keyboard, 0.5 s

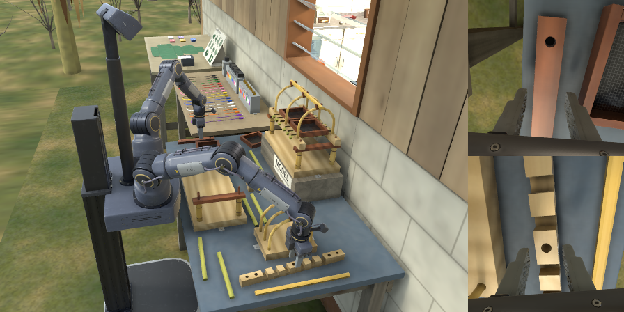R 234 1035 1057, -4 99 10, 33 10 -94, 37. L -189 1052 2088, 0 100 0, 24 0 -97, 42. Base. Camera 1093, 1 50 87, 100 -1 0

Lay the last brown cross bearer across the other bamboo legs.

L> d1 f23 w1
